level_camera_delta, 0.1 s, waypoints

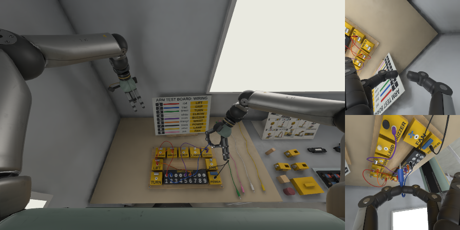R 209 595 299, -49 78 -38, 57 -4 -82, 0, tips 0 -9 129, 23 104 128, 0 4 131, -23 104 128. L -239 461 524, 1 100 1, -57 0 82, 16, tips 0 18 129, 23 -103 129, 0 -16 131, -23 -103 129. Base. Head 0 49. Camera 802, 0 75 66, 100 0 0

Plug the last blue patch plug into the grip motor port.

R445528494498487499500t500509494i500499500m500485490r500499500 L500501501500499500501t500501500i500500500m500499499r500499499 B500500500 E501500
